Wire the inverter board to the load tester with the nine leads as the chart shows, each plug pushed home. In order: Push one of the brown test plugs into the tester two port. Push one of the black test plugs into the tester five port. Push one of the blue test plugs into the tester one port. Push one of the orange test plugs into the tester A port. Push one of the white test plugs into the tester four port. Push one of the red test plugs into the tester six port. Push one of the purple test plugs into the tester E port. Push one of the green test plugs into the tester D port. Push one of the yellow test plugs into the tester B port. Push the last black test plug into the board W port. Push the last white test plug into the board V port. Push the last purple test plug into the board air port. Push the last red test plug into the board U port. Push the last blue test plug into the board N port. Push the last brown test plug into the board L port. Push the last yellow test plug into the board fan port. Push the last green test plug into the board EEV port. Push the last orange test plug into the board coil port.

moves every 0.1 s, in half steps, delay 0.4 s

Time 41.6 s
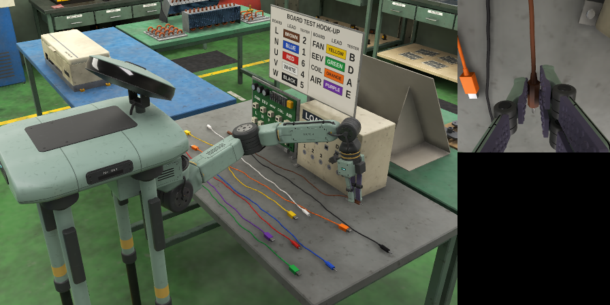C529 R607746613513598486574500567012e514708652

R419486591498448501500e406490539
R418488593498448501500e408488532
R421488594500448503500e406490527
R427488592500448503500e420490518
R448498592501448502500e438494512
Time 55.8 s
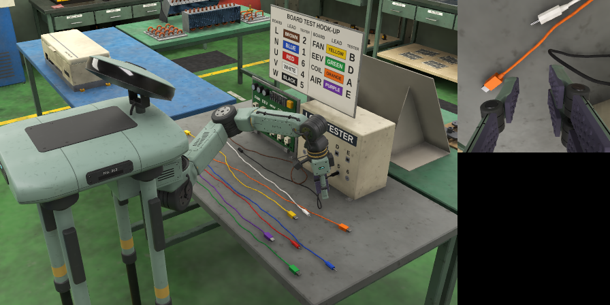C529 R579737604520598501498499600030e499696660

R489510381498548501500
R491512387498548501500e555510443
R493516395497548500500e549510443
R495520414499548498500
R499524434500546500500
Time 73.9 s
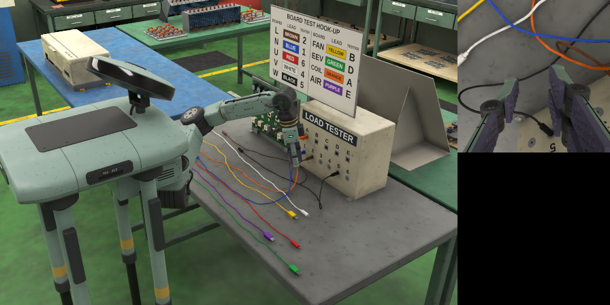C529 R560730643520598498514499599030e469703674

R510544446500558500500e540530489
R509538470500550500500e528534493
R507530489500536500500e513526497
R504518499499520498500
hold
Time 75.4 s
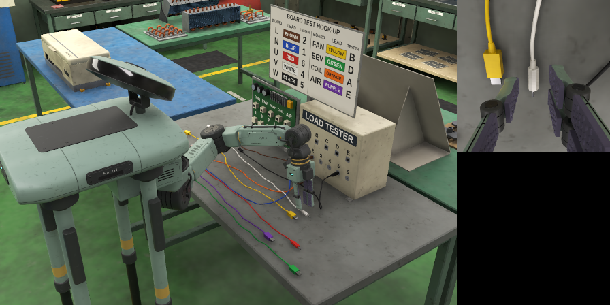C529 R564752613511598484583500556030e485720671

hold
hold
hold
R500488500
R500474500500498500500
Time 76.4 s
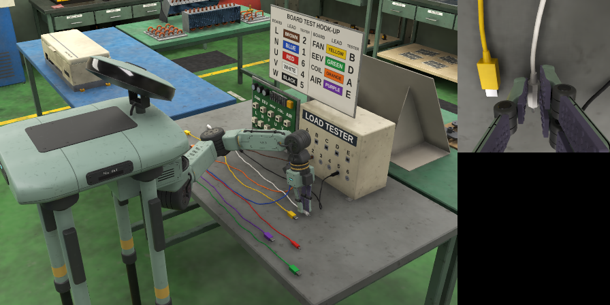C529 R564757614511598484583500557012e485722671

R512466582500440500500e468468508
R517474586502440499500
R519480585502440499500
R527488581501440502500
R534496575500440500500e503478495
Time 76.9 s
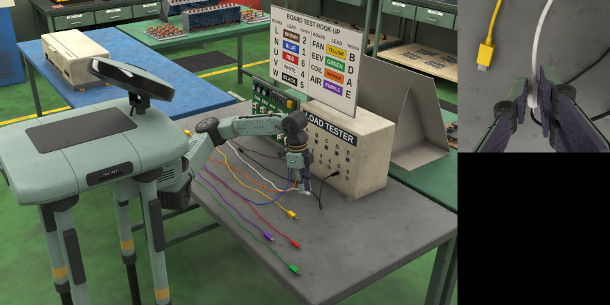C529 R564742624516598489555501584012e480712672

R543506560502440499500
R546512545502440499500
R545516528503442500500
R539518517503444500500e536488484
R533514509502452499500e532488485
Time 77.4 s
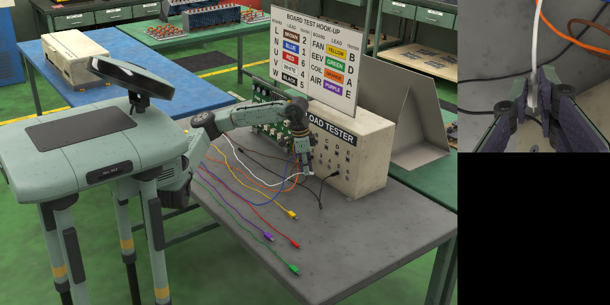C529 R569738644518598498508501600012e477706672

R524510504500462497500e522494490
R513506500500480500500e511498494
R504502499500492500500
R500500500
hold
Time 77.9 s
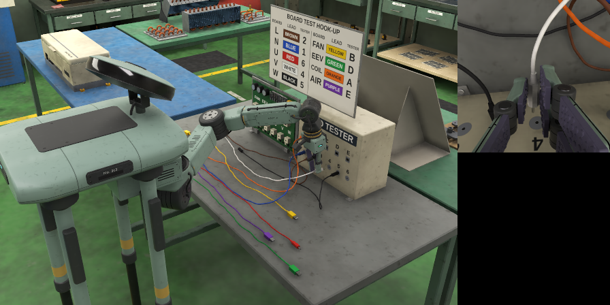C529 R581741654516598509453500588012e486703669

hold
R505500503
R512498508
R515500509
R513500507
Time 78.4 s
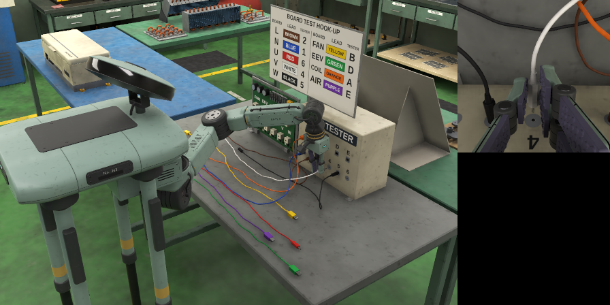C529 R582742654516598510445500583012e487703668

R513500510502500499500
R514500512
R517500512502500496500
R520500512503500495500
R516500510
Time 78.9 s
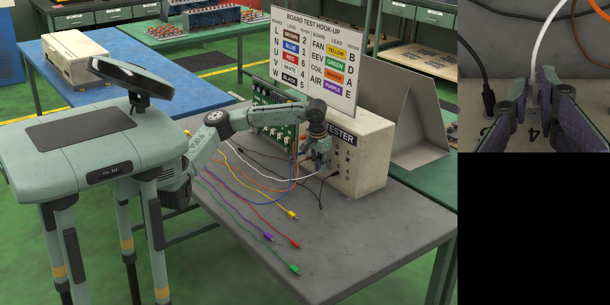C529 R585742656515598510445500583012e489703667

hold
R501500502500500497500
R497500500500500500500
hold
R497500500
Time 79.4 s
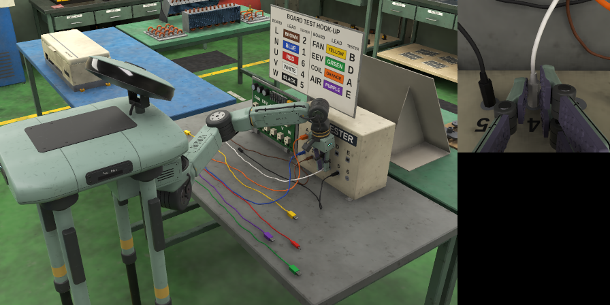C529 R588742658516598511445500584012e492703666

hold
hold
R499500498498498501510
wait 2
R500500500
hold
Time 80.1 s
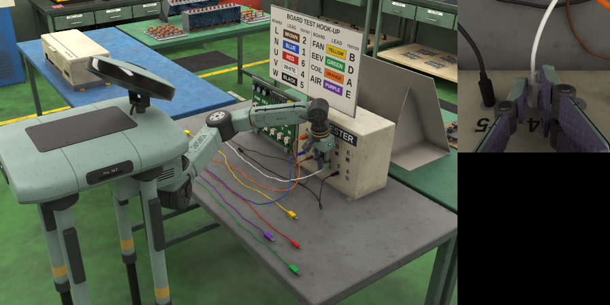C529 R588742658517598511445500584012e491703666

hold
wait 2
R487490493500500500508
R472478481500502500500e478486507
R453468461500512500500e463480512
R440466438500526500500e457482514
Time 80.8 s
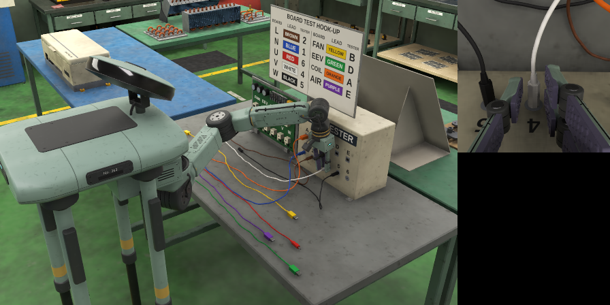C529 R588742657516598511444500583022e492703666

R437476418500538500500e463494514
R440488399500550500500e472504512
R447502392500554503500e488510507
R453510387500554503500e504514502
R456512384498554501500e516516498
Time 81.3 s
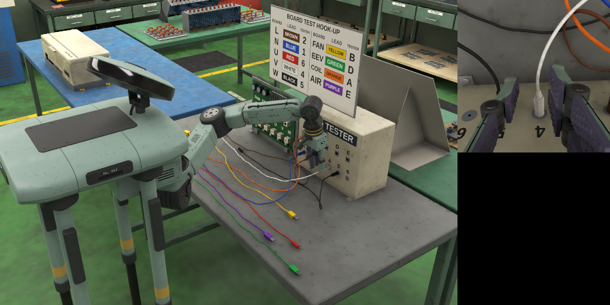C529 R579736650517598509452500588030e485700668

R460512386498554501500e523514494
R459514382497556502500e531512491
R462514385498554501500
R462514382498556501500
R464512385498554501500
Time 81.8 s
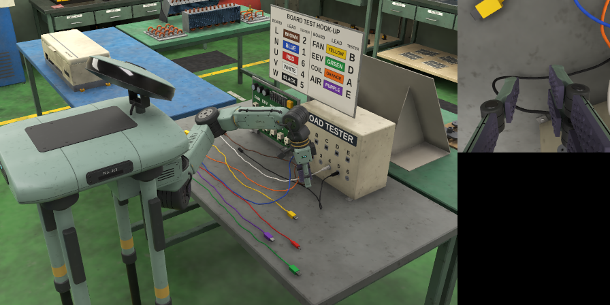C529 R566736622520598502496499600030e482702670

R464514388498556501500
R469516397498554501500e558508467
R477520416498554501500
R486526437500552500500
R493530462500544500500
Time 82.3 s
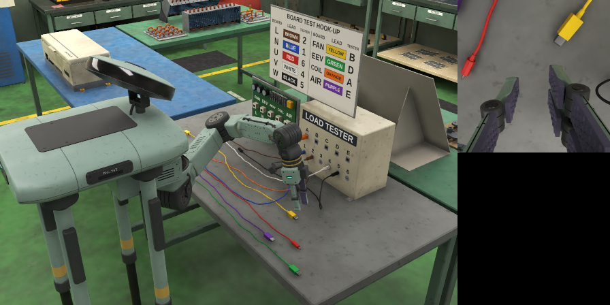C529 R556740591518598492544499590030e493705666

R500528484498532501500
R502516496498518501500
R501506502
hold
R500500500
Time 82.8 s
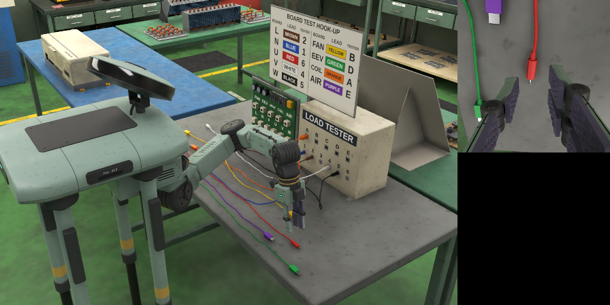C529 R551746572512598485579499561030e506710659

R500502500500500500492
R500516500
R500532503
R500542503
R500544503e494516505
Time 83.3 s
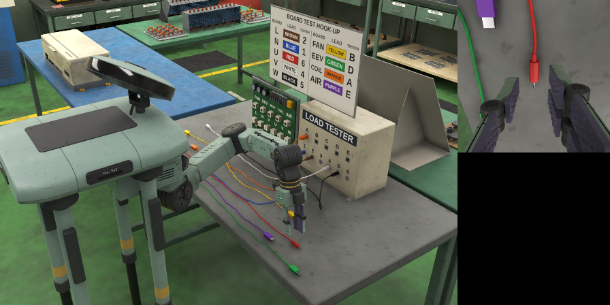C529 R551748571510598484584500554030e506713659

R498534501
R498524501500498500478
R500514500
hold
hold
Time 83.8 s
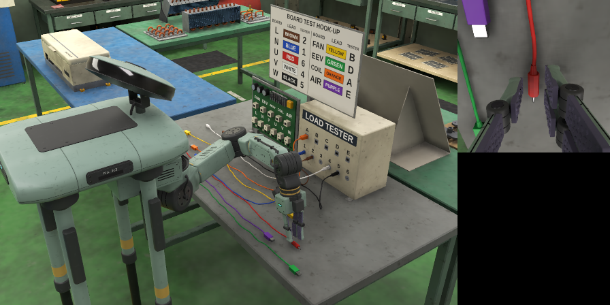C529 R551756572510598484584500554022e505717660

hold
hold
R500480500
R501458504500498500500
R509436521500488500500
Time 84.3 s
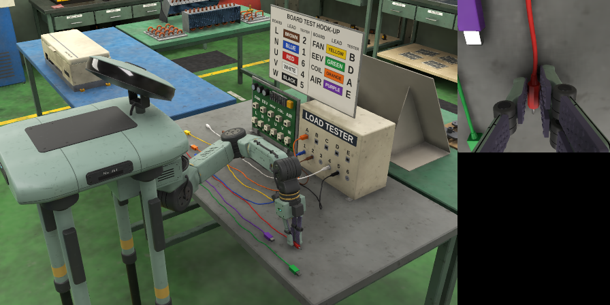C529 R551759572510598484584500555012e505718660

R520426541500474500500
R536436571500456500500e465458517
R548458592500444500500e456464522
R555472604500440500500e456476522
R557480603502440499500e465484517
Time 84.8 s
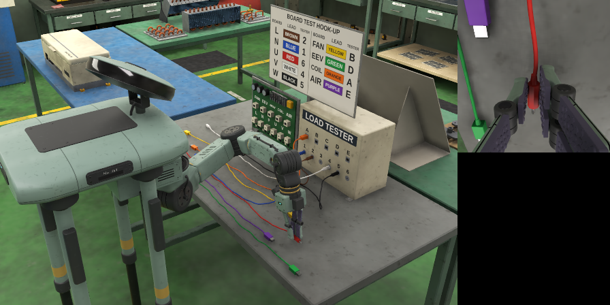C529 R552751573511598484582500558011e504715660

R560484603502440499500e473482511
R561484605502438499500e479478506
R562486604502438499500e488480502
R568488602502438499500e499478496
R571496589502440499500e514484489
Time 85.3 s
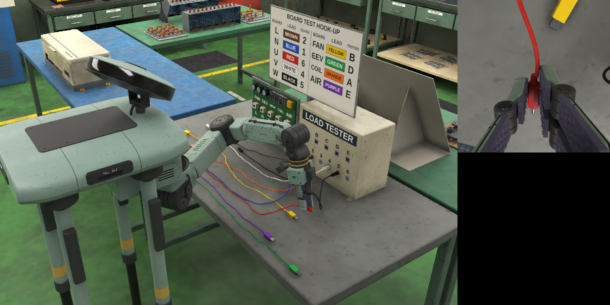C529 R563740596517598491546501589011e495707665

R576506582502438499500e526486482
R574518561502440499500e537492476
R567522542502442499500e540494473
R550522521502450499500
R536518512502462499500
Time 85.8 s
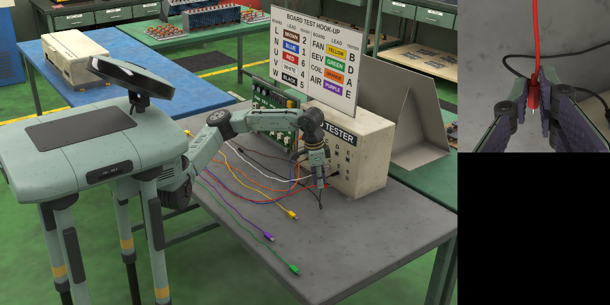C529 R580737623519598501492501600011e493702665

R518510503502480499500
hold
hold
R500500500
R500500500500500500500
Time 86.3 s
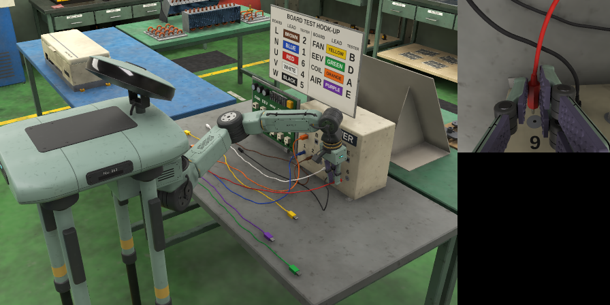C529 R595741634516598510448500585011e503701659

R503502500
R505502503500498500500
R509502505500496500500
R512500506500496500500
R512500506
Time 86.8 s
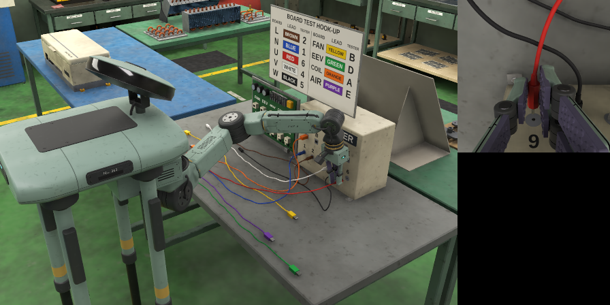C529 R595742634516598510445500584011e503701659

R515500509
R514500512500500497500
R517500512502500496500
R520500512503500495500
R516500510
